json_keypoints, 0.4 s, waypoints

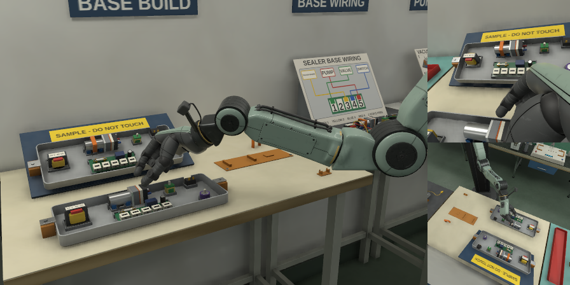R 764 315 83, 35 61 -71, 87 -49 1, 26, tips 20 24 148, 19 87 150, 8 52 89, -13 48 80. Base. Camera 140 917 439, 54 -78 -31, -82 -57 -2
{"arm": {"points": [721.3, 241.6, 167.9, 743.5, 326.4, 82.7, 783.8, 303.5, 83.0], "thumb": [19.6, 24.4, 148.3], "index": [19.4, 87.3, 149.9], "middle": [8.4, 52.4, 89.0], "ring": [-13.3, 48.4, 79.9]}, "base": [0.0, 0.0, 0.000]}

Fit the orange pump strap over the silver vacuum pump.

{"arm": {"points": [693.5, 122.2, 190.9, 735.2, 195.1, 99.5, 775.0, 145.6, 100.2], "thumb": [19.5, 11.6, 148.3], "index": [19.5, 99.7, 150.0], "middle": [8.3, 52.8, 89.0], "ring": [-13.3, 48.4, 80.0]}, "base": [-0.1, 0.0, 0.000]}
